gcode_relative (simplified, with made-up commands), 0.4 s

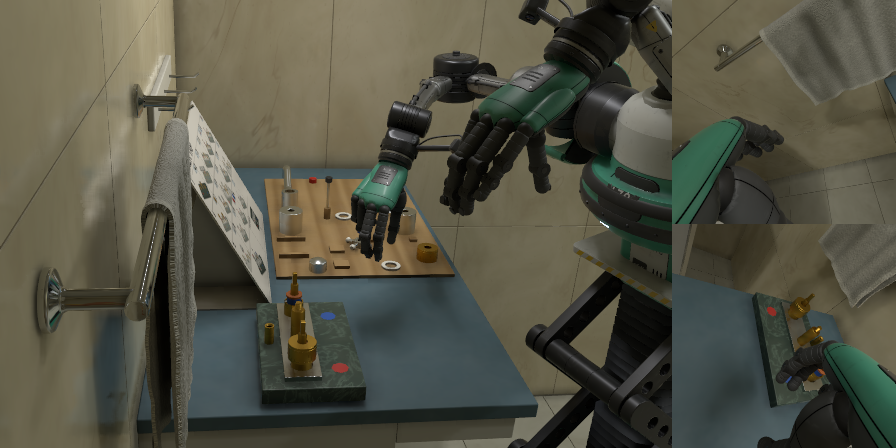R 429 -223 130, 0 -1 -100, 82 57 -1, 56, tips 15 11 124, 24 82 125, 7 82 125, -10 40 66, -21 39 59. L 561 206 402, 0 0 -100, -100 0 0, 96, tips 15 12 123, 21 -106 124, 4 -106 125, -13 -107 122, -28 -104 102. Base. Camera 1053 780 669, -43 -81 -39, -89 45 5

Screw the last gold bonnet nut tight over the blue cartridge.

T1 G91 G1 X-66.2 Y-47.4 Z0.6 A0.2 B-0.1 C27.5 S55.4
